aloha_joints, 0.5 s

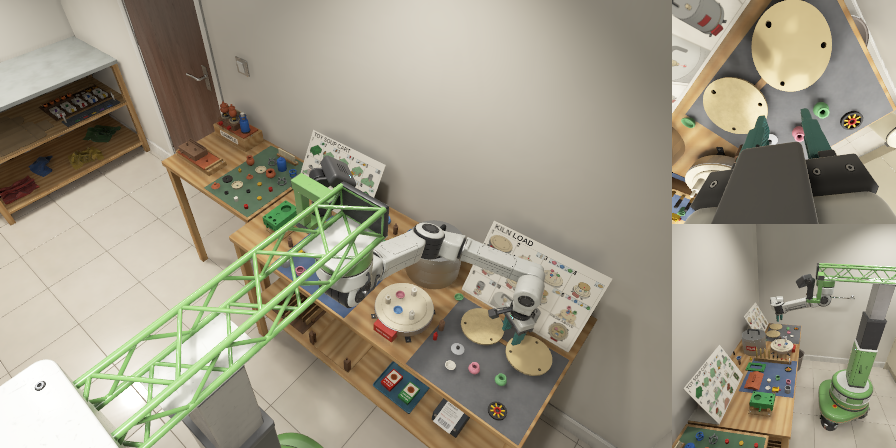R joints -2 71 90 77 -71 -85 -44, 737 -347 942, 0 0 -100, -52 -85 0, 47. Torso joints 526. Base. Camera -229 -530 2305, 50 50 -71, 67 -74 -4
[-0.042, 1.237, 1.577, 1.343, -1.245, -1.491, -0.765, 0.50, 0.526, 0.000, 0.000, 0.000]

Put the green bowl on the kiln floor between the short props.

[-0.281, 1.224, 1.654, 1.396, -1.238, -1.433, -0.529, 0.50, 0.526, 0.000, 0.000, 0.000]
